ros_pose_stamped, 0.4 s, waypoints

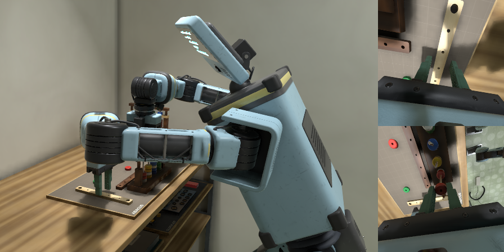R 441 62 164, 0 0 -100, -100 1 0, 25. L 525 186 42, 0 0 -100, 5 100 0, 40. Base. Camera -96 1140 573, 32 -91 -26, -94 -34 5
right_pose: {position: {x: 0.4408, y: 0.0622, z: 0.1638}, orientation: {x: 0.705, y: -0.709, z: 0.001, w: 0.002}}
right_gripper: {position: 0.0247}
left_pose: {position: {x: 0.5247, y: 0.1859, z: 0.0420}, orientation: {x: 0.026, y: 1.000, z: 0.000, w: 0.000}}
left_gripper: {position: 0.0398}
base: {forward: 0.0000, left: 0.0000, turn_left: 0.000}

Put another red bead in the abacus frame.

right_pose: {position: {x: 0.4417, y: 0.0621, z: 0.1282}, orientation: {x: 0.705, y: -0.709, z: 0.001, w: 0.002}}
right_gripper: {position: 0.0000}
left_pose: {position: {x: 0.5251, y: 0.1858, z: 0.0269}, orientation: {x: 0.026, y: 1.000, z: 0.000, w: 0.001}}
base: {forward: 0.0000, left: -0.0002, turn_left: 0.000}
